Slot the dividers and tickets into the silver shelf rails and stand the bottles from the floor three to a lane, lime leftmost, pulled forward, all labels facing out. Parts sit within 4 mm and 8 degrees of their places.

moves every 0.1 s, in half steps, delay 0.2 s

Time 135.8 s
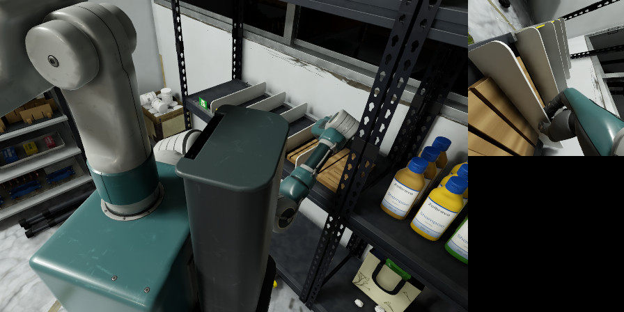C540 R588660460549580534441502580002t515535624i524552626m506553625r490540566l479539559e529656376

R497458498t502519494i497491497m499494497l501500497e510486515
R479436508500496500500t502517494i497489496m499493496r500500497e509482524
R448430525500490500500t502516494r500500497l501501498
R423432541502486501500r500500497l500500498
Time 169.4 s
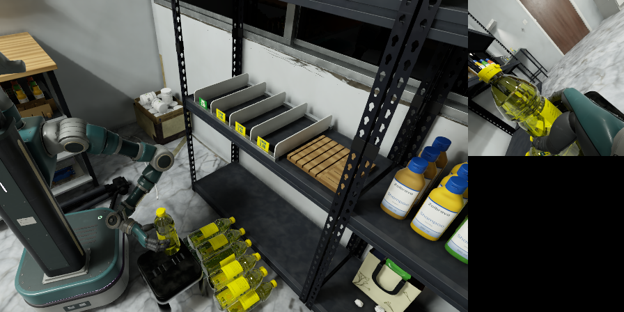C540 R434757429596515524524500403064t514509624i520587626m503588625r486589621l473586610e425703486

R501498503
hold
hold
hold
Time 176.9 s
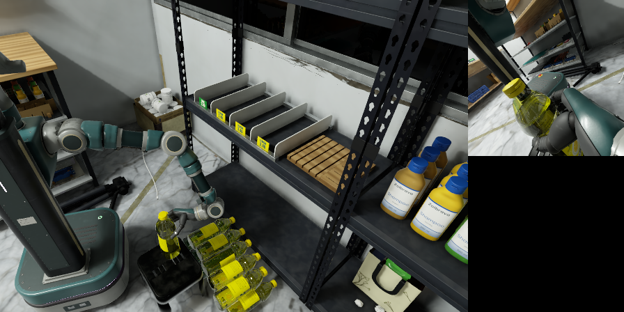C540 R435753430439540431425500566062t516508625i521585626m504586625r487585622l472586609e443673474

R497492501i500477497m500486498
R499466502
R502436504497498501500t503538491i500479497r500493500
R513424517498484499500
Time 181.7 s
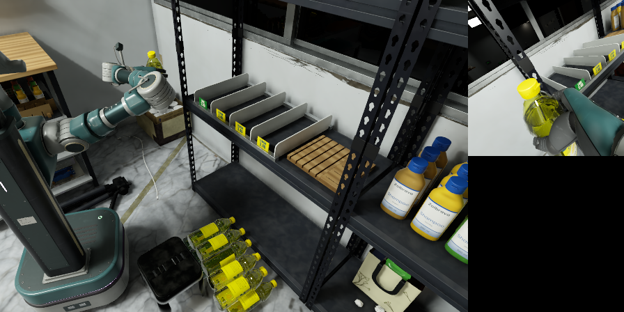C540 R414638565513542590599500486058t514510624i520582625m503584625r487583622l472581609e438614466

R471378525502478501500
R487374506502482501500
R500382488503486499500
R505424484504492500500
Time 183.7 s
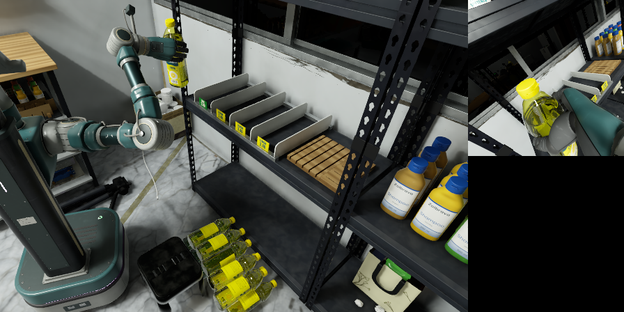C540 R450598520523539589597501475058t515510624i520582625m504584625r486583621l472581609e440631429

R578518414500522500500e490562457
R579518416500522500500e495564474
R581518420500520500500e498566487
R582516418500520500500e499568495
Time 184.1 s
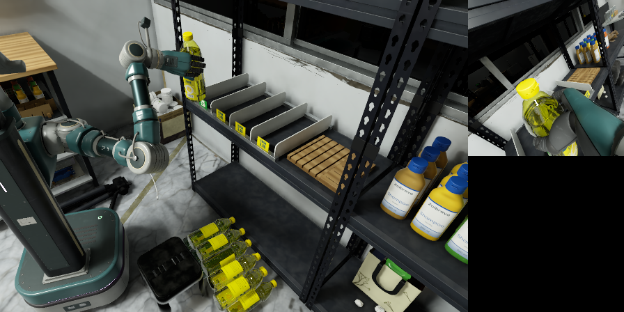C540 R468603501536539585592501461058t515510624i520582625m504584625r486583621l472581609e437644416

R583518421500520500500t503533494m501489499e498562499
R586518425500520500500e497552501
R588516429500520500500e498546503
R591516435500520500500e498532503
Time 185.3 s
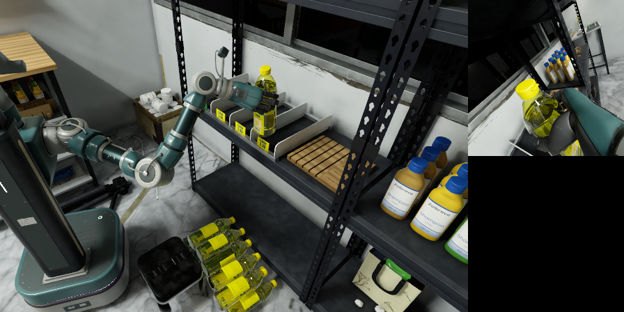C540 R535617470564541566571501430058t514510624i520582625m504584625r486583621l472581609e441658422

R584514586e520438572
R580522581e515442574
R573526573e512452586
R559530562501502498500e507462583
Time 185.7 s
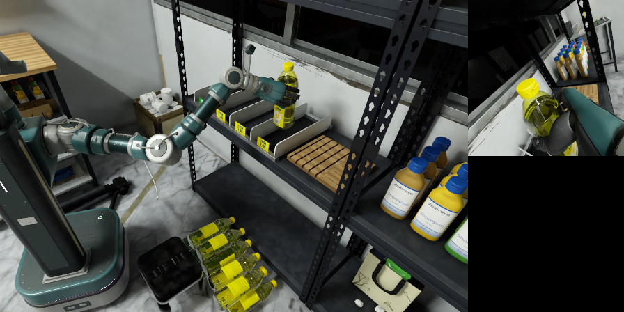C540 R553621485564541566572501430058t515510624i520582625m504584625r486583621l472581609e445650434

R543528549
R526522534
R515518525
R507510516
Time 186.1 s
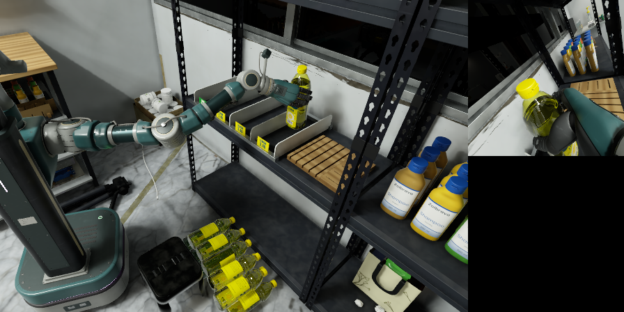C540 R567629496564540565571500430058t515510624i520582625m504584625r486583621l472581609e447642450

R499502509
hold
R493494500
hold
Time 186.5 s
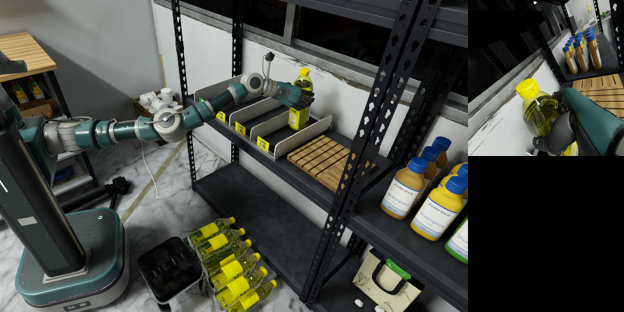C540 R569631499564540565571501430058t515510624i520582625m504584625r486583621l472581609e447641456

hold
hold
hold
R491494499
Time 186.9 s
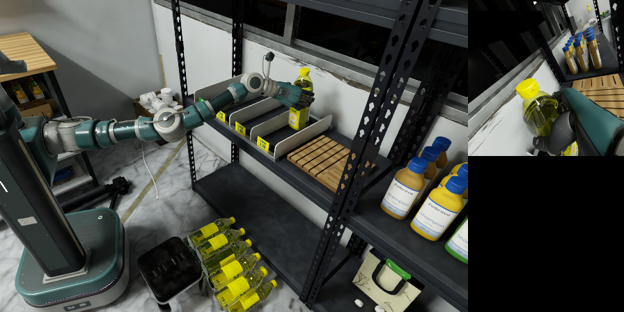C540 R570631499564540565571501430058t515510624i520582625m504584625r486583621l472581609e447641457

R488494500
R489494498
hold
hold
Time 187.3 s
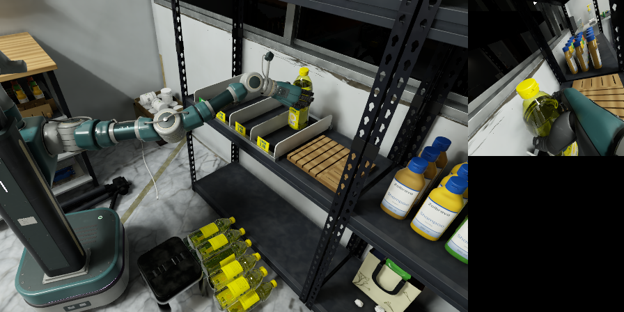C540 R569631499564540565571501430058t515510624i520582625m504584625r486583621l472581609e447641456

R497492498497498501500t503533494i501483498r501494499
R499488497496498502500
R502488497494498503500
R501490498494498503500
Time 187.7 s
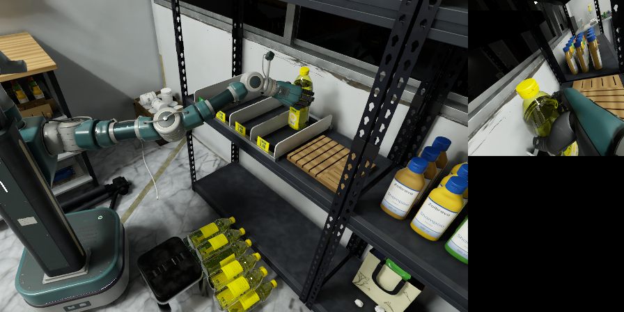C540 R570630499563542565572500430058t514510624i520582625m504584625r486583621l472581609e447639458

R498494496494498503500
R494494494e491474548
R491494495497500501500e490484536
hold
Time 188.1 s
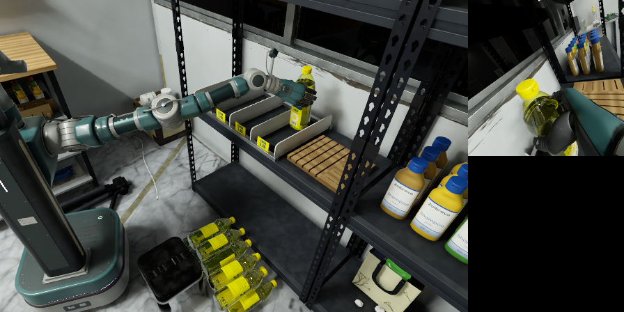C540 R571630499561546564573499431058t514510624i520582625m504584625r486583621l472581609e444632468

hold
hold
hold
hold
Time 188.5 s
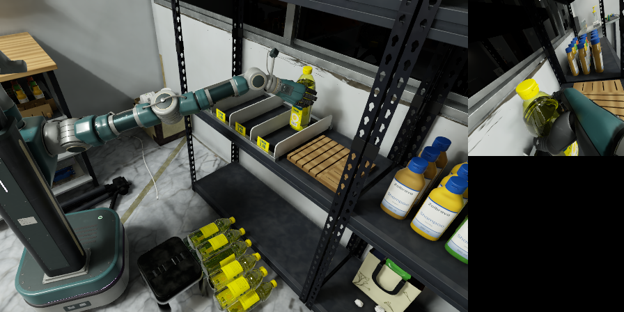C540 R571630499561547564573499431058t514510624i520582625m504584625r486583621l472581609e444631470

R489492496
hold
hold
hold
Rt505533494m500489498
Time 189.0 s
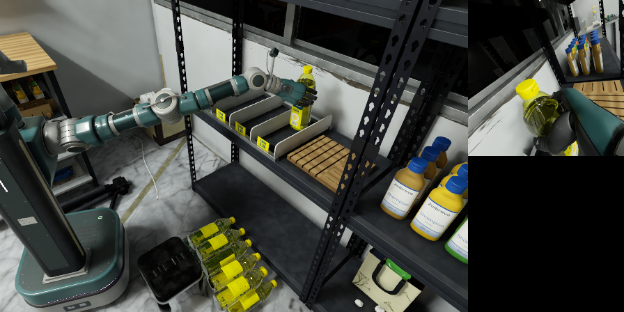C540 R571629499561546564573499431058t514510624i520582625m504584625r486583621l472581609e444631470

hold
hold
hold
hold
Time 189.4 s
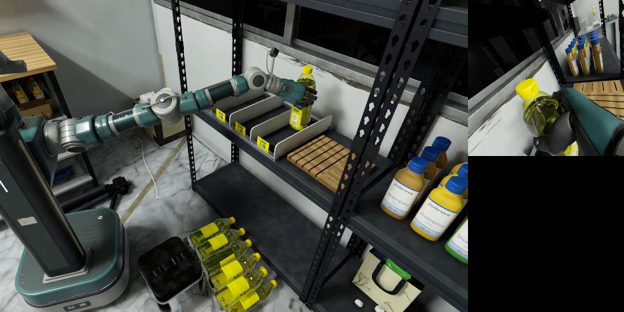C540 R571629499561546564573499431058t515510624i520582625m504584625r486583621l472581609e444631470

Re504502493
Re507506483
Re509510480
R489496498e508512486
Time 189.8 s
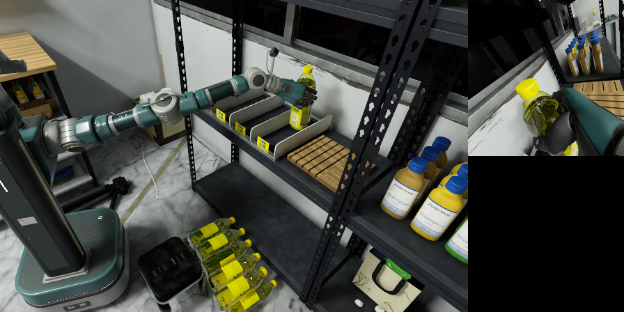C540 R571629499561547564573498431058t515510624i520582625m504584625r486583621l472581609e445631468

Re505510491
R488496500
Re504504493
R489494498e504502493
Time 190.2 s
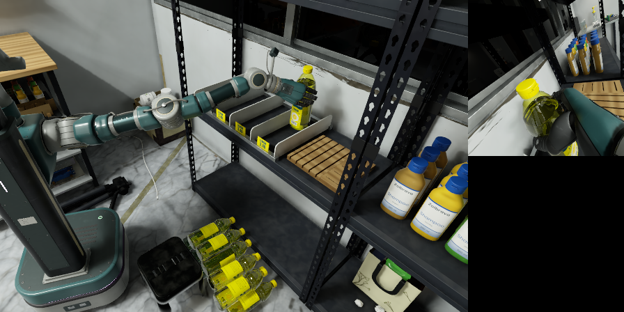C540 R571630499561546564573499431058t515510624i520582625m504584625r486583621l472581609e446633464

Re504504498
hold
Re503502495
hold
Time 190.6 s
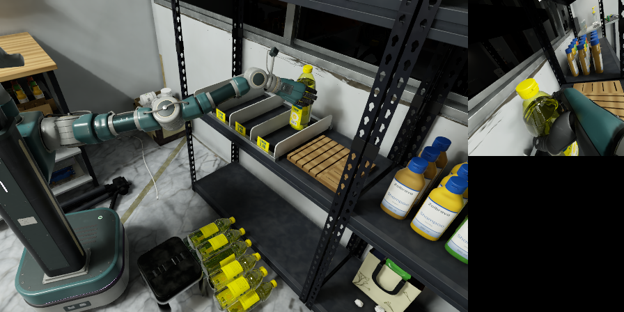C540 R571629499561546564573499431058t515510624i520582625m504584625r486583621l472581609e446634463

R489494498e503498495
Re501502498
Re501498498
R491494499e500496500
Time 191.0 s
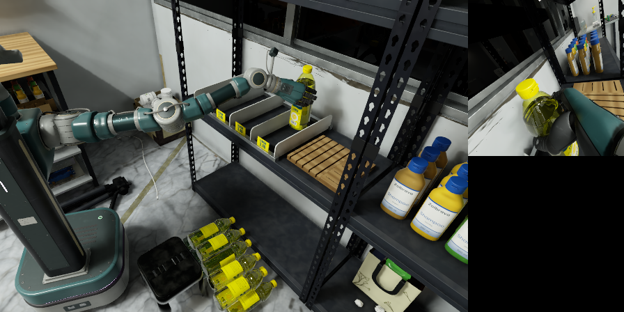C540 R571630499561547564573499431058t515510624i520582625m504584625r486583621l472581609e447634460

Re499496502
Re500494500
hold
Re500494500
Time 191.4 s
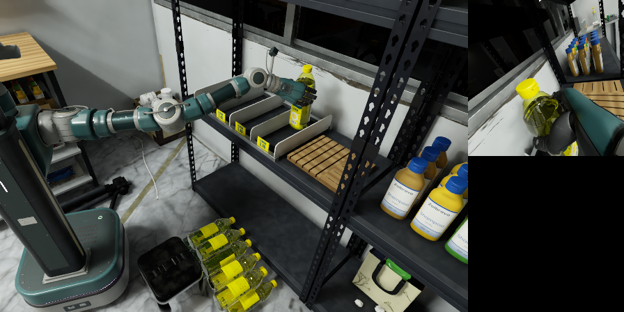C540 R571630499561547564573499431058t515510624i520582625m504584625r486583621l472581609e447633458

hold
Re499492502
R491494499
Re499492502
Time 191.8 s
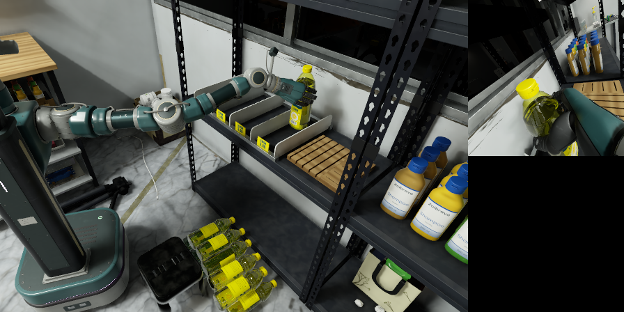C540 R571630499561547564573499431058t515510624i520582625m504584625r486583621l472581609e448632457

hold
Re501492505
hold
Re500492504
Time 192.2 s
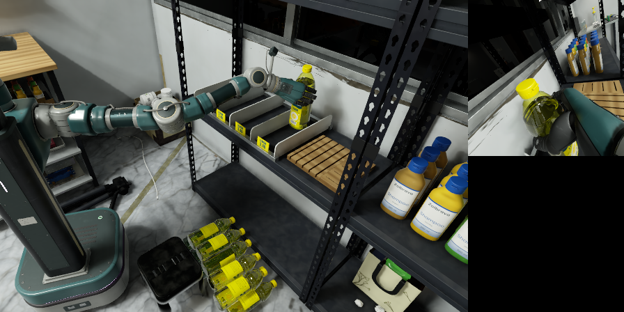C540 R571630499561547564573499431058t515510624i520582625m504584625r486583621l472581609e448631455

hold
Rt503533494r501494500e500490504
hold
hold
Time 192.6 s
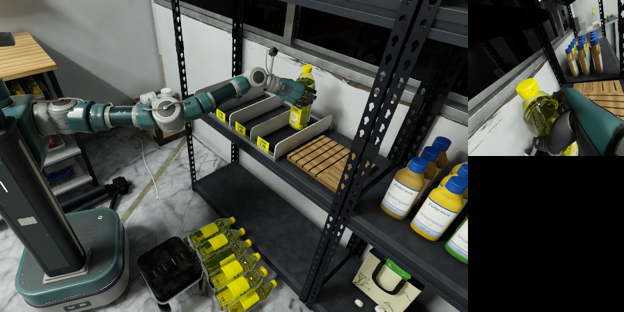C540 R571630499561547564573499431058t515510624i520582625m504584625r486583621l472581609e448630455

Re499496509
hold
hold
Re500492507
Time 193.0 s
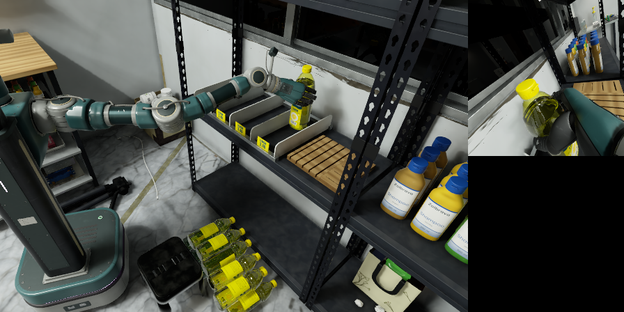C540 R571630499561547564573499431058t514510624i520582625m504584625r487583621l472581609e448629454

hold
R494492499
hold
hold
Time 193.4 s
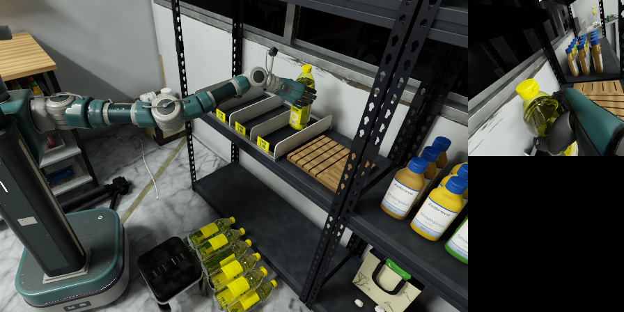C540 R571630499561547564573499431058t514510624i520582625m504584625r487583621l472581609e448628453

hold
hold
hold
hold
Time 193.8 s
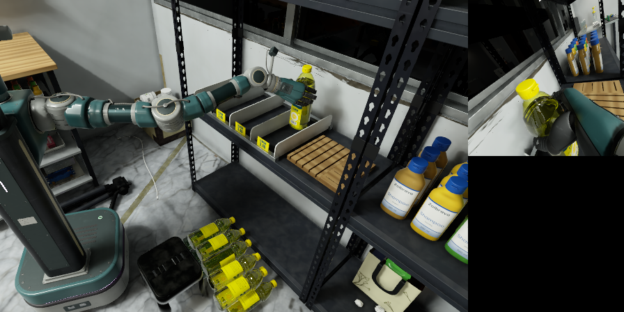C540 R571630499561547564573499431058t514510624i520582625m504584625r487583621l472581609e448628453

R497490498497498501500
R499488497496498502500
R502482497494496503500
R503486499491496504500
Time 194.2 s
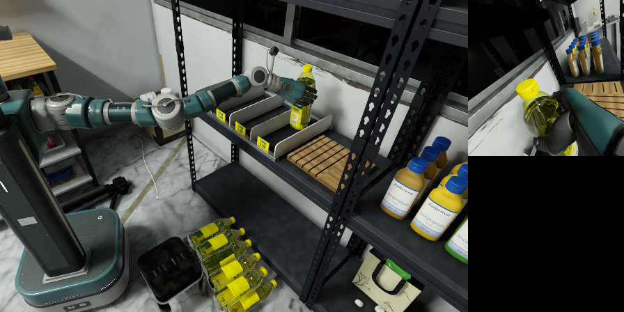C540 R571629498560548564573498432058t514510624i520582625m504584625r487583621l472581609e448627454

R497496501493498505500
R495498501
R492494498
R489494496498500499500
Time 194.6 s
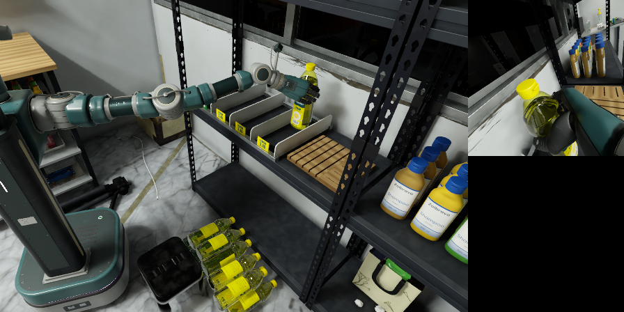C540 R573628499557553563575498434058t514510624i520582625m504584625r487583621l472581609e447621464

hold
hold
hold
hold
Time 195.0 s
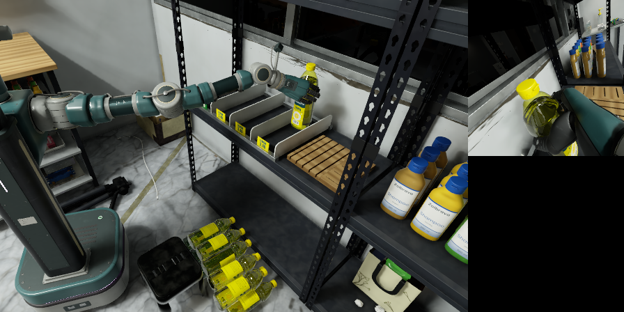C540 R573628499557553562575497434058t514510624i520582625m504584625r487583621l472581609e447621464

hold
R488496497e502496501
Re502496501
hold
hold
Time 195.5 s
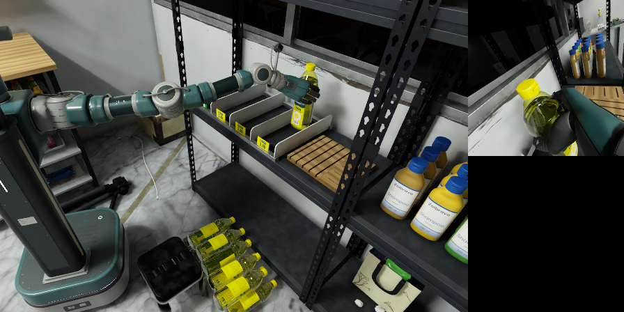C540 R573628499557553562575497434058t514510624i520582625m504584625r487583621l472581609e447621463

hold
R491498499
R493504500499500502500
R494510503e493488544
